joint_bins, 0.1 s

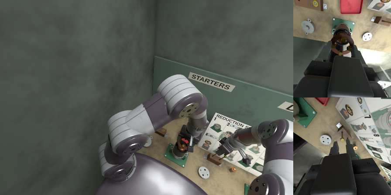R joints 9 25 51 81 1 23 -69, 425 -246 170, 1 1 -100, 86 -52 0, 26. L joints -38 22 26 105 -1 27 38, 338 -31 257, 0 1 -100, -1 -100 -1, 64. Torso joints 906. Base. Camera 10 35 930, 57 32 -75, 48 -88 0

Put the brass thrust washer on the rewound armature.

128 128 128 128 127 128 128 71 128 128 128 128 128 128 128 147 128 128 128 128
